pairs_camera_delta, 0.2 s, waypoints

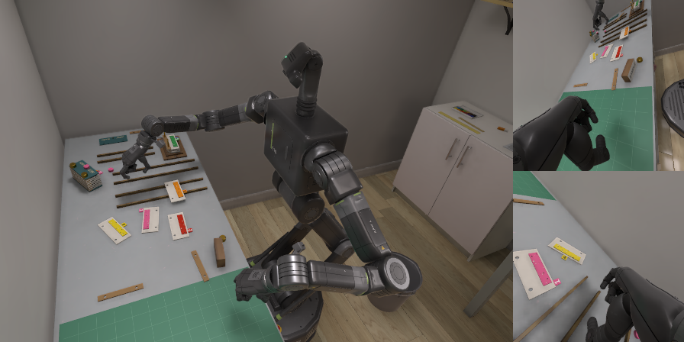R -497 18 1378, -7 80 60, -77 34 -54, 37, tips 15 11 112, 15 82 114, 6 44 75, -10 40 66, -21 39 60. L -13 351 936, -6 79 60, 89 31 -33, 13, tips 17 -27 106, 17 -67 108, 6 -43 74, -10 -40 66, -21 -39 60. Base. Camera 1811, 6 -79 -61

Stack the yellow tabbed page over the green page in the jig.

R: position x=-21 y=+37 z=-48 rotation rx=-0.1 ry=-2.8 rz=-1.2 grip=+1 thumb thumb_x=+0 thumb_y=+0 thumb_z=+0 index index_x=+0 index_y=+0 index_z=+0 middle middle_x=+0 middle_y=+0 middle_z=+0 ring ring_x=+0 ring_y=+0 ring_z=+0 little little_x=-1 little_y=+0 little_z=+0 | L: rotation rx=+0.1 ry=+0.0 rz=+0.1 grip=+1 thumb thumb_x=+0 thumb_y=+1 thumb_z=+1 index index_x=+0 index_y=+0 index_z=+0 middle middle_x=+0 middle_y=+0 middle_z=+0 ring ring_x=+0 ring_y=+0 ring_z=+0 little little_x=+0 little_y=+0 little_z=-1
